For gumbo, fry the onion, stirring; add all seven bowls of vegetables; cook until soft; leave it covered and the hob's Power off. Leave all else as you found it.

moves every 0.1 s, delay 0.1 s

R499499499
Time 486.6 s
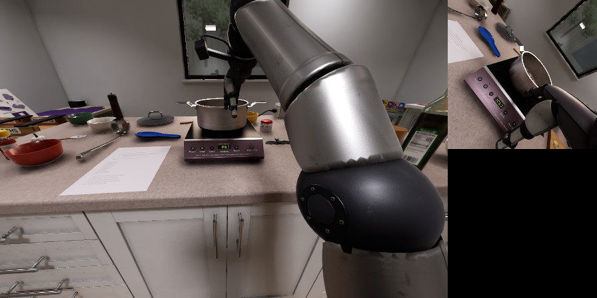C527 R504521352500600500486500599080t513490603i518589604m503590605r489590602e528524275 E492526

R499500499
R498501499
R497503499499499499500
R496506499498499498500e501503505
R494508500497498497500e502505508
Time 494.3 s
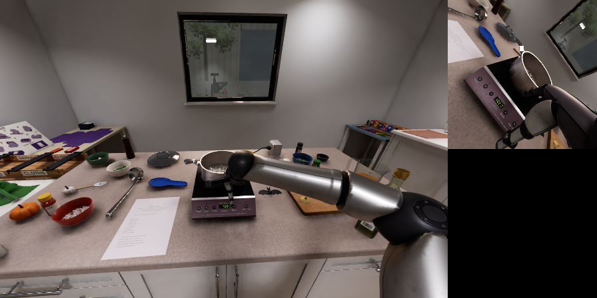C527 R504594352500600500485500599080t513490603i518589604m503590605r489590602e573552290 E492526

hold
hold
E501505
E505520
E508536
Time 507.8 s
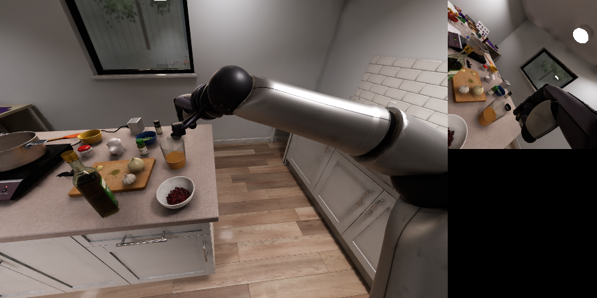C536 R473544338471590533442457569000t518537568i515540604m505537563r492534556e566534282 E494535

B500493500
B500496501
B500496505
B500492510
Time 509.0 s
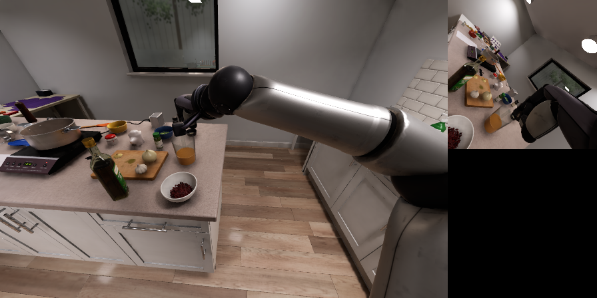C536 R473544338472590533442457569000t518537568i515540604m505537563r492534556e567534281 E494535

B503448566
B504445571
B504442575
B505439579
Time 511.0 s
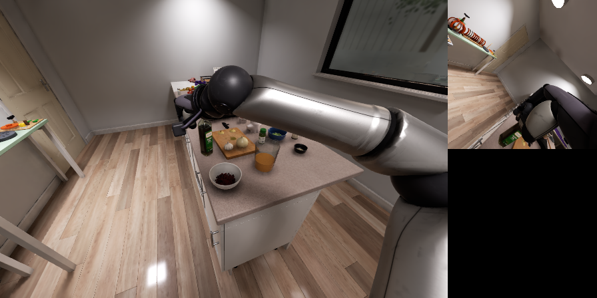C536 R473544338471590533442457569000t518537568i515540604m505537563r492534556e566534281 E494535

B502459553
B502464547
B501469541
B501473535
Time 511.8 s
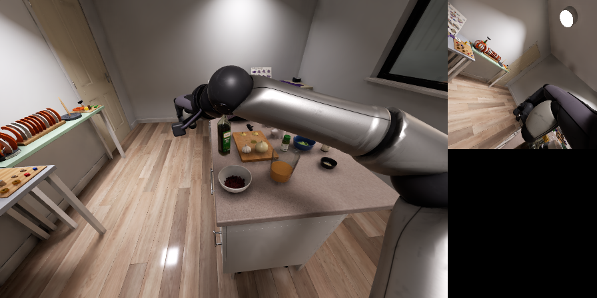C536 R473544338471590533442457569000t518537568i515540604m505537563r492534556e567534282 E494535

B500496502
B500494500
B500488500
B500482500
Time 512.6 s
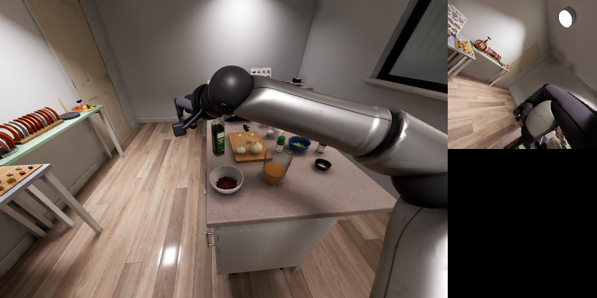C536 R473544338472590533442457569000t518537568i515540604m505537563r492534556e566534282 E494535

B500455500
B500450500
B500446500
B500442500
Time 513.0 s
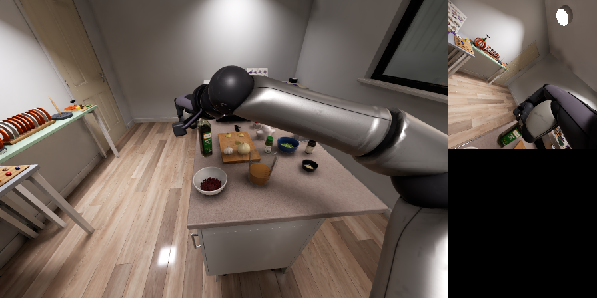C536 R473544338472590533442457569000t518537568i515540604m505537563r492534556e566534282 E494535

B500438500
B500434500
B500432500
B500429500
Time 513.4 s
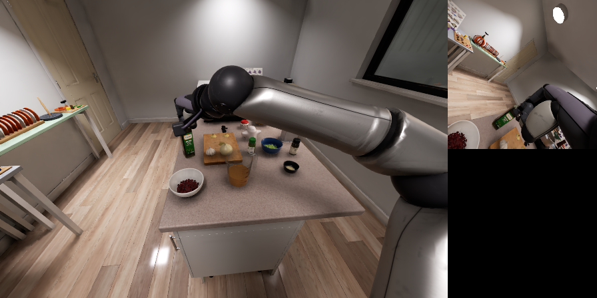C536 R473544338472590533442457569000t518537568i515540604m505537563r492534556e565534282 E494535

B500427500
B500425500
B500425500
B500424500
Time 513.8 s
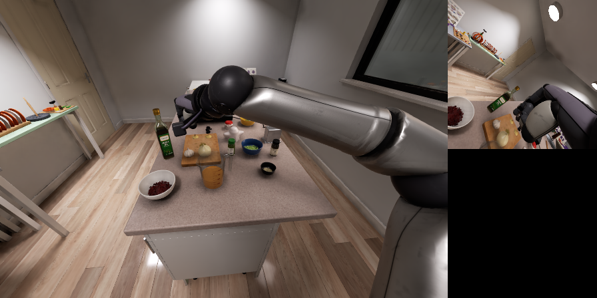C536 R473544338471590533442457569000t518537568i515540604m505537563r492534556e568534282 E494535

B500424500
B500424500
B500424500
B500425500
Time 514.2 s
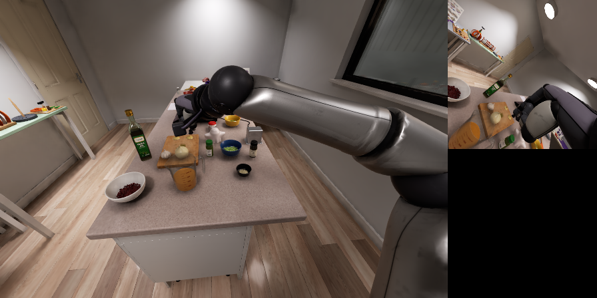C536 R473544338471590533442457569000t518537568i515540604m505537563r492534556e564534282 E494535

B500427500
B500429500
B500432500
B500435500
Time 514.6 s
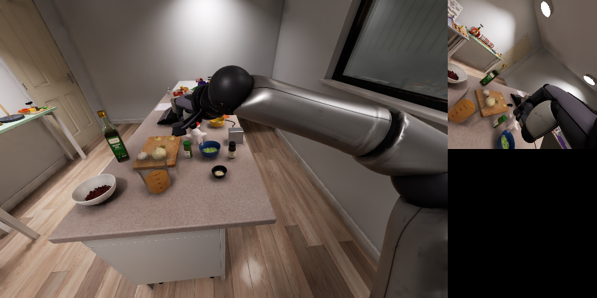C536 R473544338471590533442457569000t518537568i515540604m505537563r492534556e564534282 E494535

B500438500
B500441500
B500445500
B500450500
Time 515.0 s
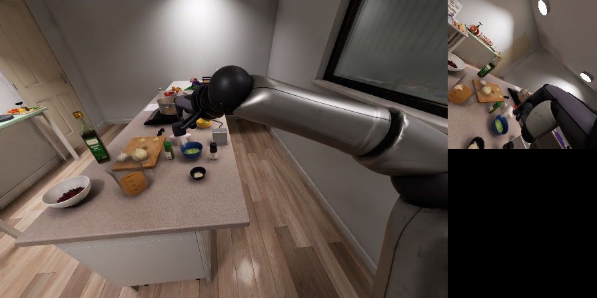C536 R473544338471590533442457569000t518537568i515540604m505537563r492534556e565534282 E494535

B500455500
B500460500
B500465500
B500470500
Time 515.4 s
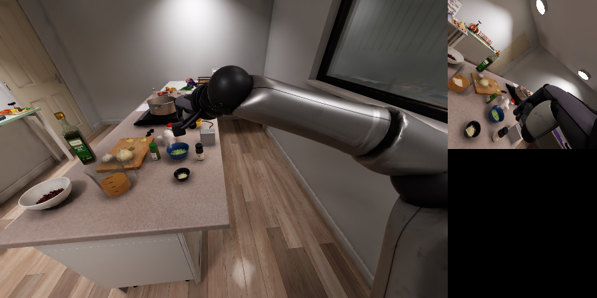C536 R473544338471590533442457569000t518537568i515540604m505537563r492534556e565534282 E494535

B500475500
B500481500
B500488500
B500494500
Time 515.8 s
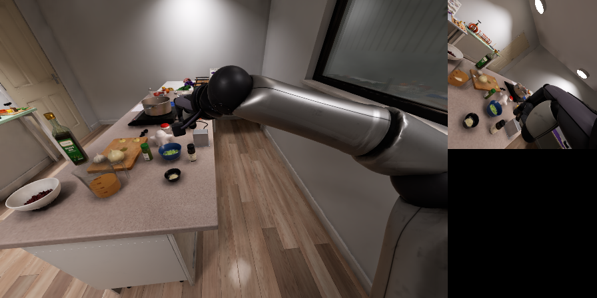C536 R473544338471590533442456569000t518537568i515540604m505537563r492534556e566534282 E494535

B500497502
B500495506
B500490513
B500483521
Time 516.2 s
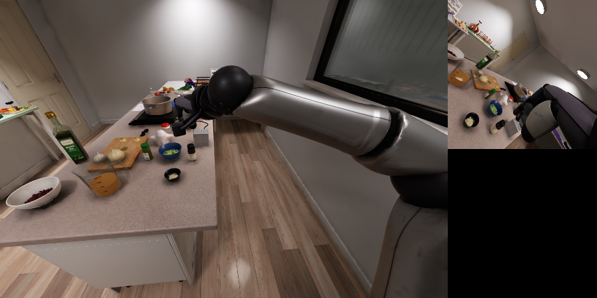C536 R473544338472590533441457569000t518537568i515540604m505537563r492534556e568534282 E494535

B501478528
B501472534
B501467540
B501462547
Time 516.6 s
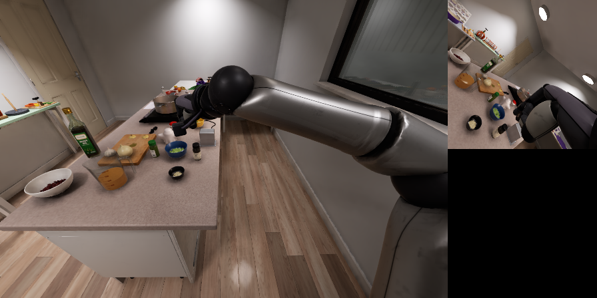C536 R473544338472590533442457569000t518537568i515540604m505537563r492534556e568534281 E494535

B502458553
B503454559
B503450564
B504446568
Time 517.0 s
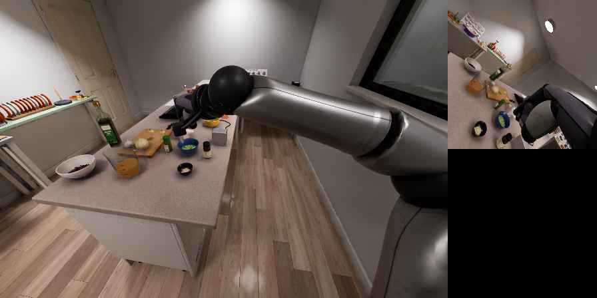C536 R473544338471590533442457569000t518537568i515540604m505537563r492534556e568534283 E494535

B504443572
B504440576
B504437580
B505435583
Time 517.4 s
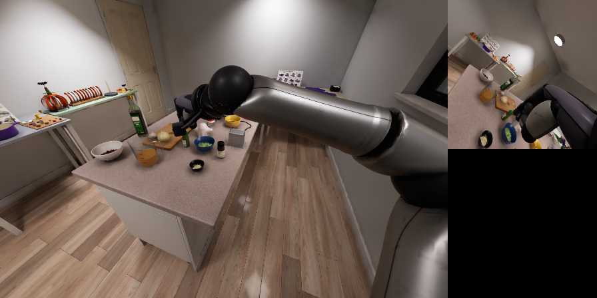C536 R473544338471590533442457569000t518537568i515540604m505537563r492534556e567534280 E494535

B506433585
B506432586
B505431587
B505431587
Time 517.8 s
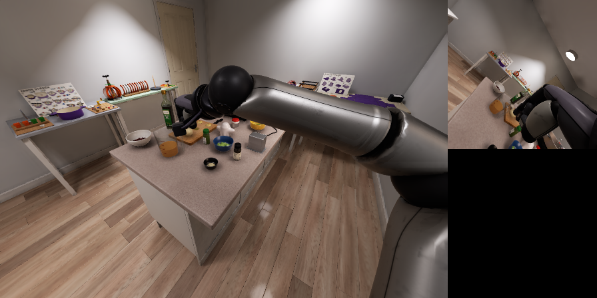C536 R473544338471590533442457569000t518537568i515540604m505537563r492534556e566534280 E494535

B505431587
B506432586
B506433585
B505435583
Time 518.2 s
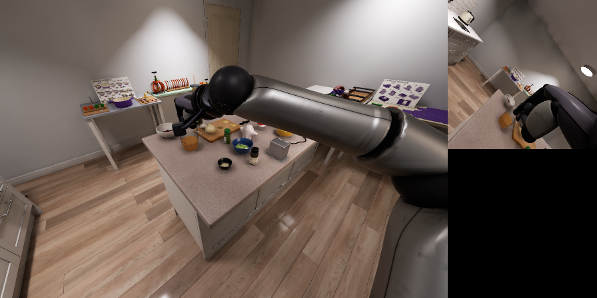C536 R473544338471590533442456569000t518537568i515540604m505537563r492534556e566534280 E494535

B504437580
B504440577
B504442573
B504445569
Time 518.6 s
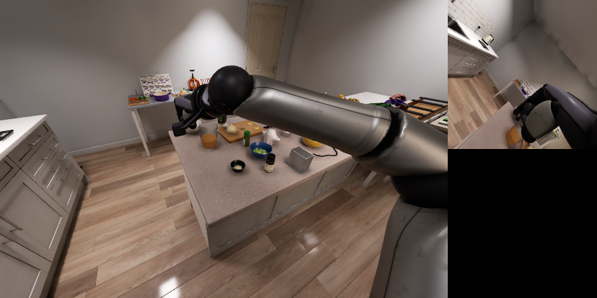C536 R473544338471590533442456569000t518537568i515540604m505537563r492534556e566534281 E494535

B503449564
B503453560
B502458554
B502462548
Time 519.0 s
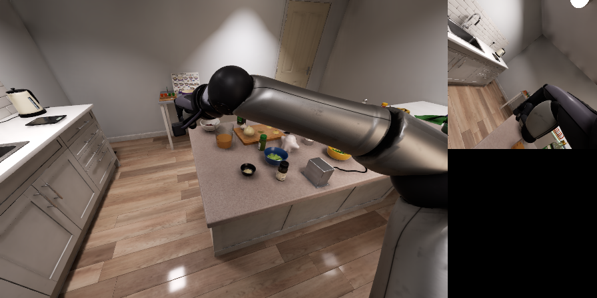C536 R473544338471590533442457569000t518537568i515540604m505537563r492534556e566534281 E494535

B501467542
B501472536
B500477529
B500483521
